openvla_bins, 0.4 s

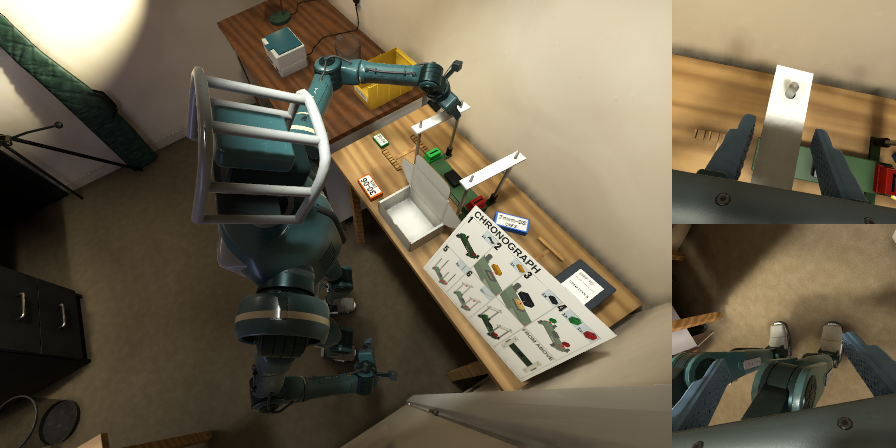R 132 484 1176, 24 4 97, 17 98 -8, 104. L 386 -381 1077, 57 16 80, 45 76 -47, 52. Base. Camera 1896, -13 -47 -87

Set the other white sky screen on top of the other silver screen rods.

128 128 128 128 128 128 241 108 116 89 128 128 128 120 128 128 128
